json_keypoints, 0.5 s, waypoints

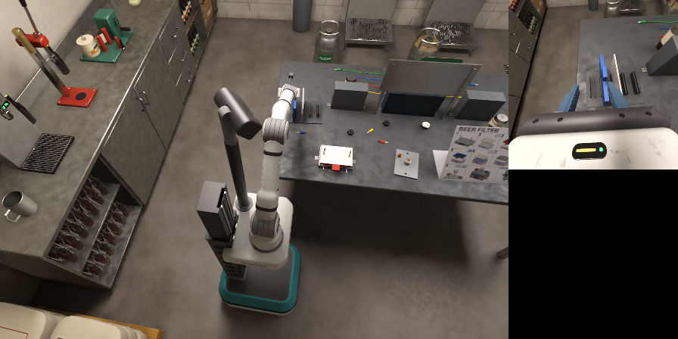R 74 765 244, -5 71 -70, 100 7 0, 54. Base. Camera 181 -501 1493, -14 51 -85, 98 17 -6
{"arm": {"points": [80.2, 679.6, 328.7, 37.5, 761.8, 244.1, 111.2, 767.2, 244.3]}, "base": [0.0, 0.0, 0.000]}

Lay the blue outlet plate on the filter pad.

{"arm": {"points": [109.7, 754.0, 256.9, 73.1, 836.0, 171.8, 132.8, 840.8, 171.9]}}
